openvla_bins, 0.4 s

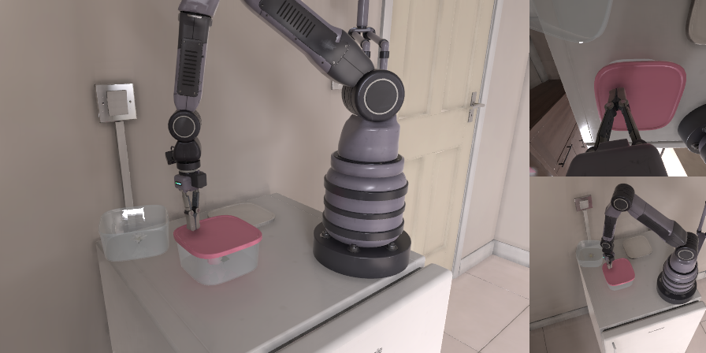R -145 91 784, 1 95 30, 63 -24 73, 0. Camera 1268, -1 -95 -30

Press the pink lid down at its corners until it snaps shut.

158 141 91 128 128 128 0
